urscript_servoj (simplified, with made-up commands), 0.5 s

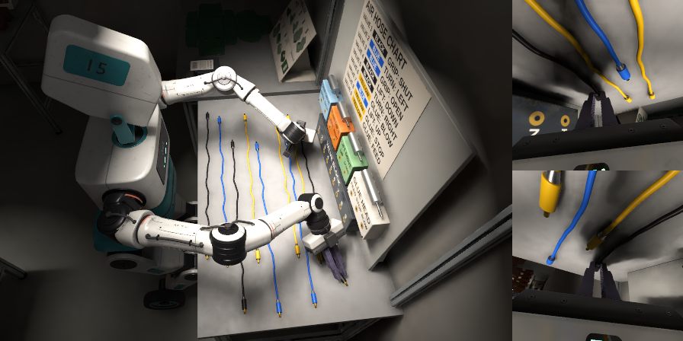R joints 101 23 -124 65 -113 79 -71, 670 -360 17, 34 -62 -70, 88 48 0, 14. L joints 101 6 -126 57 -103 84 -65, 662 246 17, 32 63 -71, -89 46 0, 14. Torso joints 248. Base. Camera 374 -655 1037, 6 58 -82, 100 -10 0
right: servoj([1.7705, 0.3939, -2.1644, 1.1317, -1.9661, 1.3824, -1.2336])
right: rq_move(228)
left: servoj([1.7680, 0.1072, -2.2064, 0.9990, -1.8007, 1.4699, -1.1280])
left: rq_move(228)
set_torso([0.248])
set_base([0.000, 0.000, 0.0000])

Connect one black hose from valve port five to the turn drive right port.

right: servoj([1.8385, 0.4188, -2.1422, 1.1939, -1.9458, 1.4188, -1.2553])
right: rq_move(255)
left: servoj([1.8424, 0.1364, -2.1844, 1.0691, -1.7860, 1.5020, -1.1439])
left: rq_move(255)
